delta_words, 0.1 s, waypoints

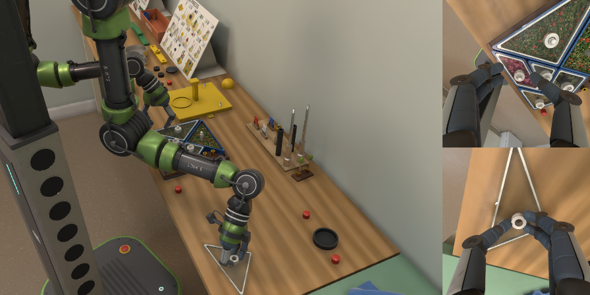R 36 947 712, 2 100 3, 54 -3 84, 16, tips 0 -15 145, 12 19 147, -12 18 147. L -220 870 1225, -4 100 0, 98 4 -19, 41, tips 0 30 145, 12 -28 147, -12 -28 146. Base. Camera 1774, 0 62 78, 100 0 0

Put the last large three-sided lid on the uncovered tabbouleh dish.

R right 1 up 7 away 1 tipaway 0 close 3t500502499i500496499m500497499 L left 17 up 7 away 70 cw 1 open 1t500500500i500499500m500499500 B500499500
